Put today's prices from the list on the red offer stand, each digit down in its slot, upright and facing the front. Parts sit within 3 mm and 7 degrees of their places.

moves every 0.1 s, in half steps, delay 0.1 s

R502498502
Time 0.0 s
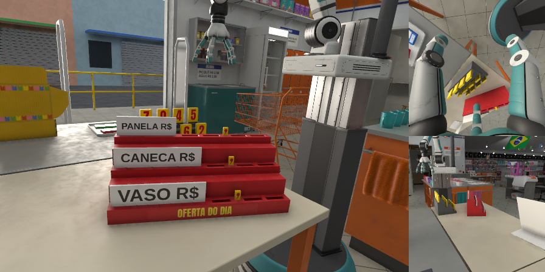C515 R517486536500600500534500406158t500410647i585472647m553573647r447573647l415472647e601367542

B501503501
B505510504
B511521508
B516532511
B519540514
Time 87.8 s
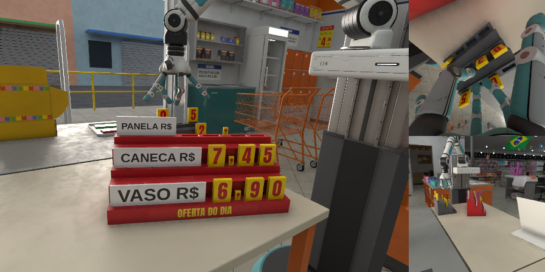C515 R479525471500600500449501586021t500481647i611464631m511515646r489515647l387464629e559398467

R493518509
R500512502
R502508498500498500500
hold
R502500500
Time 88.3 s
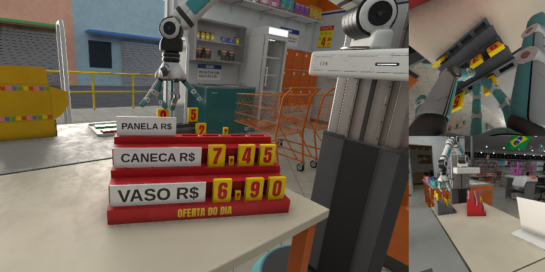C515 R476530473500600500448500585021t500482647i612464630m511515646r489515647l387464629e556403468

hold
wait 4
R502496498
R503496496
hold
hold
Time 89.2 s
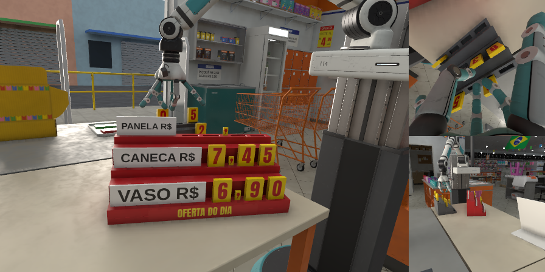C515 R476530473500600500448500585021t500482647i612464630m511515646r489515647l387464629e556403468

hold
R504510501
R504526499
R504542499
R502552498
R502550500
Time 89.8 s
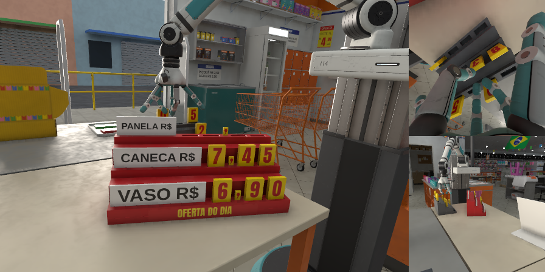C515 R477535472500600500448500585021t500482647i612464630m511515646r489515647l387464629e554406468

R504542501
R504530501
R502518500
R502508500
R502502500
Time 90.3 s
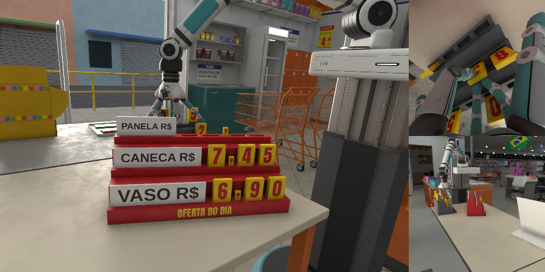C515 R477546472500600500448500585021t500482647i612464630m511515646r489515647l387464629e550413468

hold
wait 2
R502498500t500504500i501500499m499498501r503497500
Rt500505500m498497501r503496500
R502498502t500505500m497496500r504496500
Rt500505500i502499498m496495500r504495500
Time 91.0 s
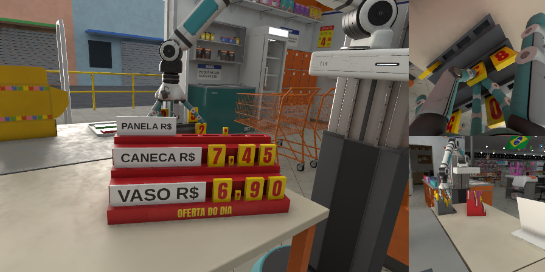C515 R476547472500600500448500585018t500483647i611464631m511514647r490514647l387464629e550413468

R502498500500502500500t500501500m496495500r504495500
Rt500506497i502499498m497495497r503495497l501500500
R502490500t500517489i499500501m492488490r509487490l505501504
R502480500t500527480i495502504m487482483r513481482l506502505
R502460498t500529478i493502506m486480482r514479481l506502505
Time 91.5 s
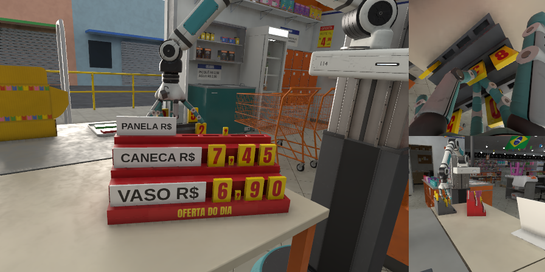C515 R476546473500600500449500586009t500487647i612464630m507510647r493510647l389464630e550413468

R505444495500502500500i494502505m487480483r513479482l506502505
R511430477500504500500i494502505m487480484r513479483l506502505
R520426458500508500500i494502505l506502504
R527426433500512500500i495502504l506502504
R536430416500514500500i497501502m488480484l506502504
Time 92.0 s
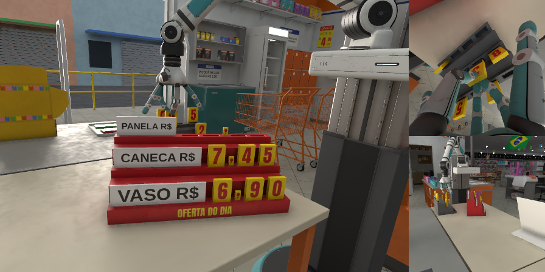C515 R478531468500600500452500587007t500488646i603467638m506510646r494510646l398467638e556402466

R539438404500516500500l507502504
R542446401500518500500r512478483l507502504
R542458399500518498500l507502504
R542466401500518498500
R539478408500516500500
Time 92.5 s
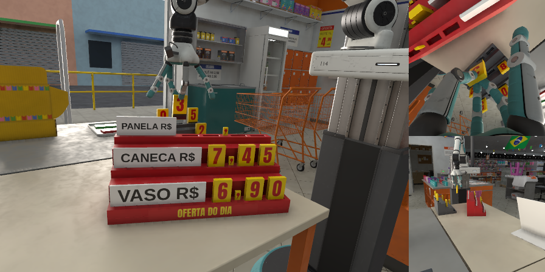C515 R488515442500600500466500594007t500488646i597469642m506510646r494510646l408470644e567389454

R535486418500514500500
R529500433498512500500
R521510448498510500500
R514520468
R508524485498502500500m489479484r511478483
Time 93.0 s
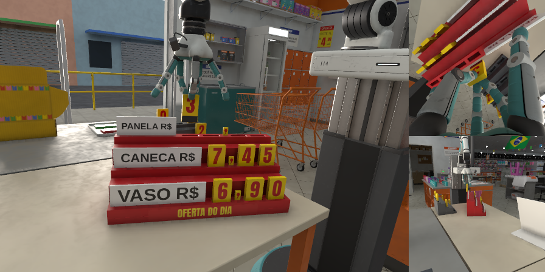C515 R496513422500600501478499598007t500488646i597469642m506510646r494510646l410471645e572386444

R504520497
R502514500
R502508502
hold
R502500502
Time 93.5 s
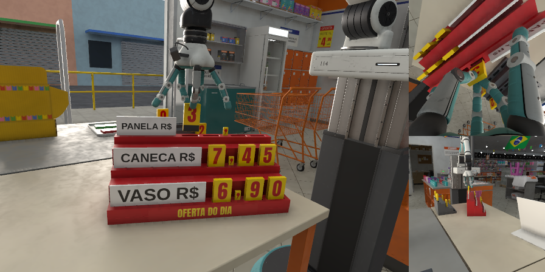C515 R498519418500600500480500598007t500488646i597469642m506510646r494510646l410471645e570388443

R500500502
R500502502
R502502502m490479484r510477482
hold
hold
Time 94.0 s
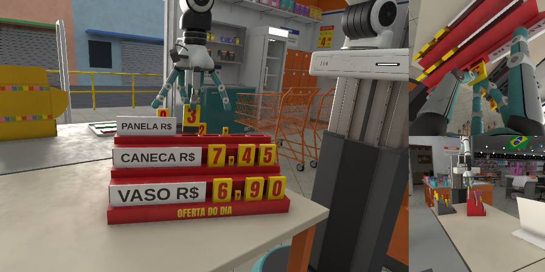C515 R498519418500600500480500598007t500488646i597469642m507510646r494509646l410471645e570389443

hold
hold
hold
R501498504
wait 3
R500502502m491479485r509477483
R497506504496500499500
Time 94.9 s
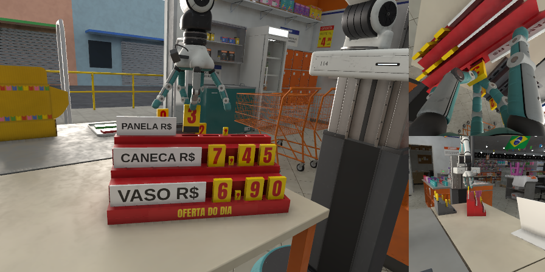C515 R498520418500600500480500598007t500488646i597469642m507510646r494509646l410471645e570389443

R497508504496500497500
R499508504
R502508502
R502508502
R502508502
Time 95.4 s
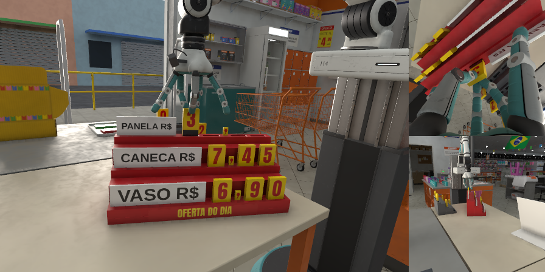C515 R497522418501600498480502598007t500488646i597469642m507510646r494509646l410471645e568390443

R502508502
R502508502
R502510502
R500510502
R500508502m492478485r508476483
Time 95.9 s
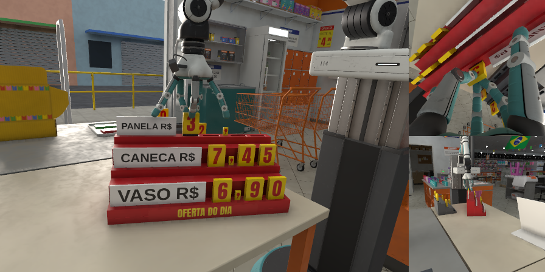C515 R497525418501600498480502598007t500488646i597469642m507510646r494509646l410471645e567392443

R502506502
hold
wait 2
Rt500515491i501500499m496489494r505488493
R502498502500498500500t500501500i501500500m500499500r500499500
Rt500499500i501500500m501500500r499500500
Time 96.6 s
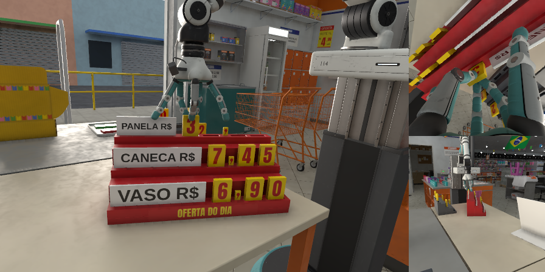C515 R497527418501600498480502598008t500488646i597469642m507510646r494509646l410471645e566393442

R502498502m500500499r499500499
R502496500500498500500t500500499m501500499r500500499
R502494500t500500499i501499499m501501499r499501499l498500499
R502486502t500496499m503503500r497504500
R501478504m503504500r497504500
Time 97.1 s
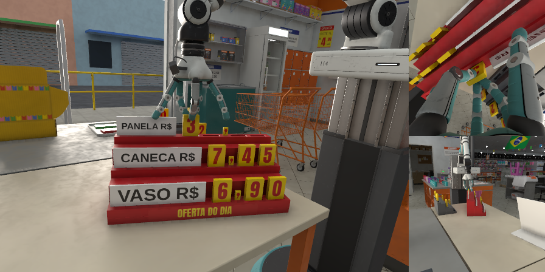C515 R497526418501600498478502598012t500485647i596469643m508512646r493511646l410471645e567393442

R501468510i505499497m502502500l497499498
R503464521500498500500i509497494m501501500l488496493
R506466543500494500500t500500501i513496490m501501501l487496492
R509472568500490500500i509497493l487496491
R509480594500488500500l489496491
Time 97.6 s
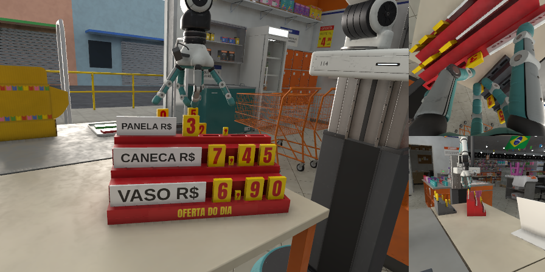C515 R498518425501600498475502597021t500481646i603467638m511515646r490515646l398467638e570388446

R511488612500486500500i510497491r499500500l491497493
R512496621502484500500i509497492
R514502623502484502500
R514508623502486502500i504499496
R514512621502486500500i503499497
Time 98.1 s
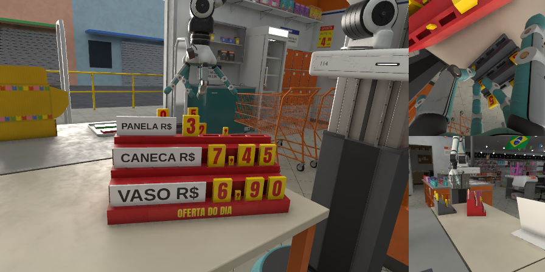C515 R501516457500600499461501592021t500481647i611464631m511515647r489515646l388464630e574382460

R513518613502486500500l500500499
R513524601502486500500i504499496
R509526584502488500500i503499497
R507528568502492500500
R508530547502494500500l500500501
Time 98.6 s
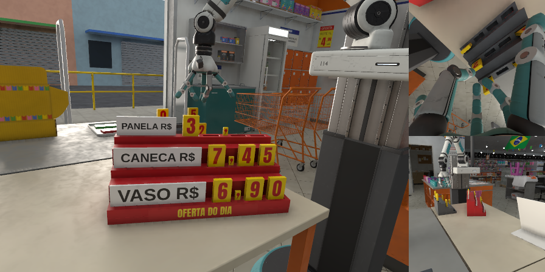C515 R504523484500600499450501587021t500481647i611464631m511515647r489515646l388464629e572384473

R506530529l499500500
R504522513
R504514503
R502506500
hold
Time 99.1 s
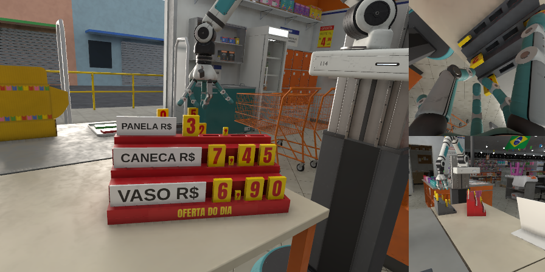C515 R505529490501600500448500586021t500481647i611464631m511515647r489515646l388464630e568388477

R502500500l498499498
hold
R502498498
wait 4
R502498498
hold
hold
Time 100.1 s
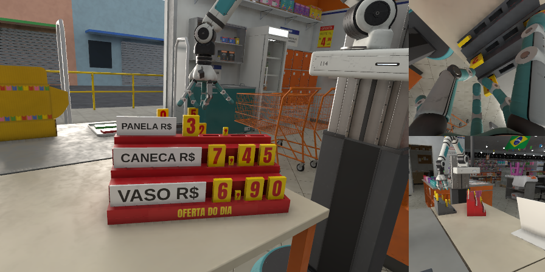C515 R504530490500600500449500586021t500481647i611464631m511515647r489515646l387463629e568389477

hold
R504510499500498502500
R504526499
R502542498500498500500
R502552500
R502550500
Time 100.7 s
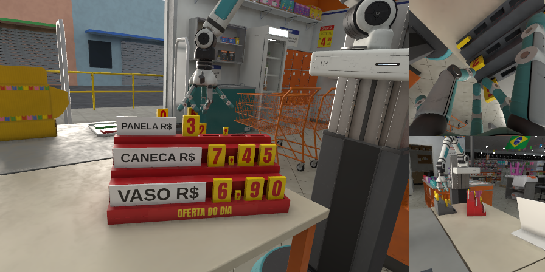C515 R505535489500600500447500585021t500481647i611464631m511515647r489515646l387463629e565392477

R502542500
R504530501
R504518501
R502508500
R502502500
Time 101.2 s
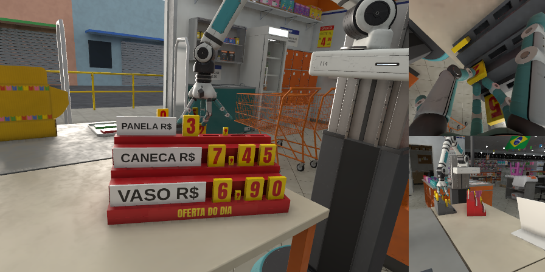C515 R505546489500600500447500585021t500481647i611464631m511515647r489515646l387463629e560398478

R502500500
hold
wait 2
Rt500504500i501499499m498497500r502498500
R500498500500502500500t500505500m497496500r503497500
Rt500506500m497496500
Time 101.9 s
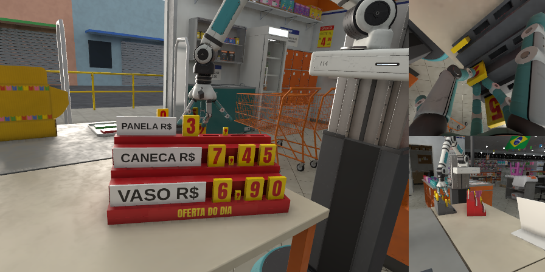C515 R505547490500600500447500585020t500482647i611464631m511515647r489515646l387463629e560399478

Rt500506500i501500499m497496500r503496500
Rt500501500
R504496501500502500500t500506497m497495497r502496498l501500501
R504490501t500517489i499501501m491487491r508489492l503501503
R502478500t500527481i496501503m487481484r513482485l506502505
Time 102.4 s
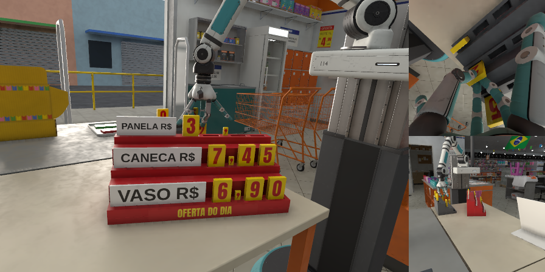C515 R505546490500600500449500586012t500487648i611464631m508511647r492512647l387463629e560399478

R502458498t500529478i494502505m486479482r514480483l508502507
R503440490i494502505l506502505
R504428468500504500500i496501503r512480484l506502505
R508426441500510500500m487479483l506502505
R512428415500512500500i498501501l505502504
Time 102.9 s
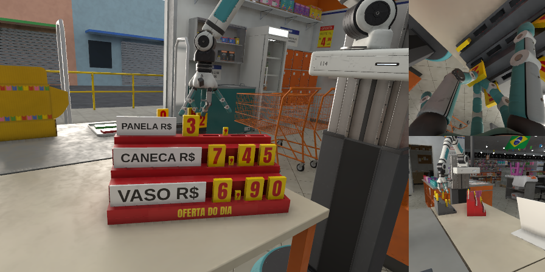C515 R505536488500600500449500586008t500489646i602467638m506511646r494511645l395466636e566390475

R514434399500514500500
R515444389500516500500i497501502m487478483
R516452383500516500500i495501503
R514460381500516498500
R514468381498518498500
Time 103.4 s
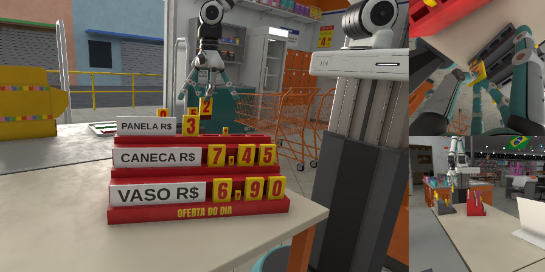C515 R508517458499600501462499593008t500489646i598468641m506510646r493511645l400468640e577379461

R513476387498516500500
R512486397498514500500i498501501m488478483
R512496413498512500500
R509506431498510500500
R506518454498508500500i498501501r511479484
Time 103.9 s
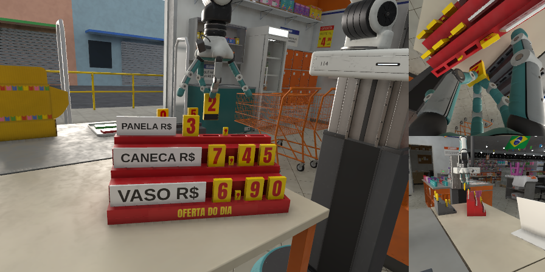C515 R511512428500600501476499597008t500489646i594469643m507510646r494511645l400468640e581378449

R503526474
R501524490
R502516500
R501508504
R502504502
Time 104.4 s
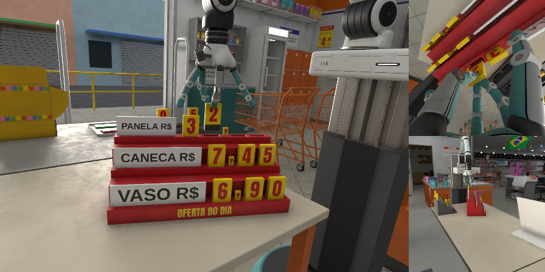C515 R512518421500600501480500598008t500489646i592470644m506510646r493511645l400468640e578381444

hold
R500500502
R502502502i498501500m489477483
R502502502
Ri498501501
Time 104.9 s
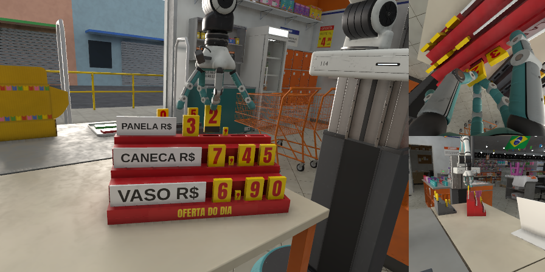C515 R512519421500600500480500598008t500489646i591470644m507510646r493511645l400468640e577382444

hold
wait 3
R501498504
hold
R499498504
Rr510479484
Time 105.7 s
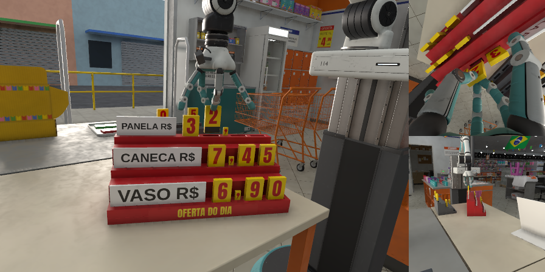C515 R512519421500600500480500598008t500489646i589471645m507510646r493511645l400468640e577382444

hold
R502500502500502500500
R502502500498504502500
R500506500496506501500m490476482
R500508502
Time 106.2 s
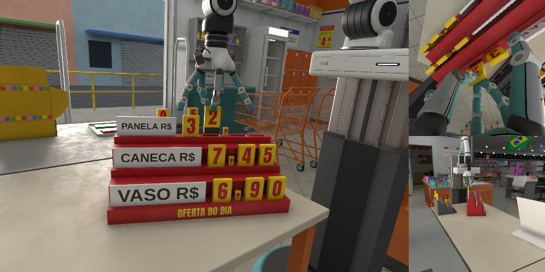C515 R512520421500600499482501598008t500489646i589471645m507510646r493511645l400468640e577382444

R500508502
R502508502
R502510502
R502510502
R502508502
